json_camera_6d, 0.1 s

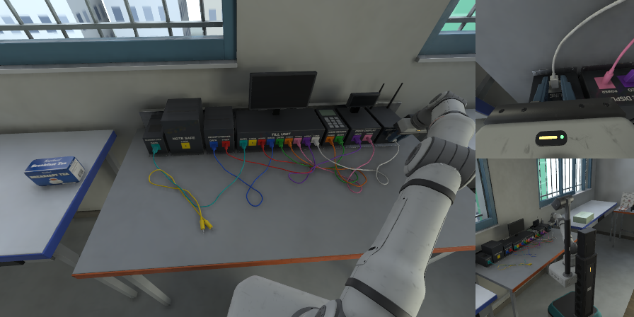R 661 -84 854, -2 38 92, -100 5 -5, 24. Base. Head 17 46. Camera 603, 0 -70 -72
{"arm": {"position": [0.661, -0.084, 0.854], "rotation": [0.060, 0.923, -0.379, -0.998, 0.046, -0.046], "gripper": 0.024}, "base": [0.000, 0.000, 0.000], "head": [0.304, 0.800]}

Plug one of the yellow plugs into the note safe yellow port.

{"arm": {"position": [0.661, -0.086, 0.850], "rotation": [0.060, 0.924, -0.378, -0.998, 0.047, -0.045], "gripper": 0.024}, "base": [0.000, 0.000, 0.000], "head": [0.304, 0.800]}
